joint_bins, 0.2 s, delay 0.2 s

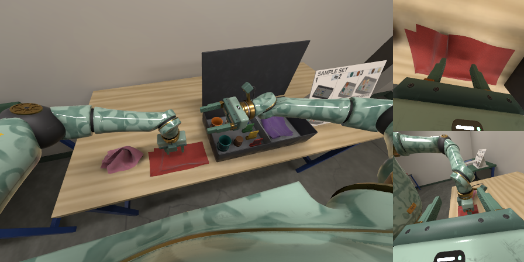R joints 66 66 -88 111 -20 47 -124, 391 -120 265, 2 100 -9, 100 -2 -1, 85. L joints 84 9 -114 89 -123 77 59, 412 13 54, 0 1 -100, -7 -100 -1, 57. Torso joints 379. Base. Head -14 55. Camera 122 -18 605, 56 -14 -82, -24 -97 0

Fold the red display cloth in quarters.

125 126 130 127 131 130 125 197 126 127 128 126 127 127 130 132 128 128 128 128 128 128
